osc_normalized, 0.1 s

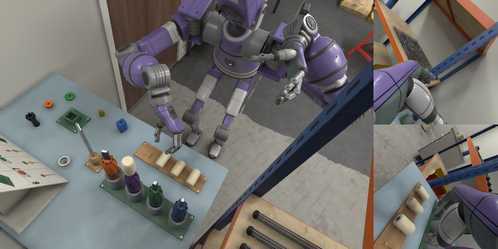R 605 -18 119, 50 -6 -86, 10 99 -1, 41, tips 14 19 124, 21 74 125, 4 75 125, -12 75 122. L 462 179 422, 82 -56 -9, -55 -83 9, 96, tips 15 12 123, 21 -106 124, 4 -106 125, -13 -107 122. Camera 934 168 801, -53 -19 -83, -48 87 10

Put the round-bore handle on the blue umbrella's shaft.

[0.000, 0.000, -0.073, 0.003, 0.041, 0.026, 0.15, 0.000, 0.000, 0.000, 0.000, 0.000, 0.000, 0.000, 0.000, 0.000, 0.000, 0.000, 0.000, 0.000, 0.000, 0.000, 0.000, 0.000, 0.000, -1.00, 0.000, 0.000, 0.000, 0.000, 0.000, 0.000, 0.000, 0.000, 0.000, 0.000, 0.000, 0.000]
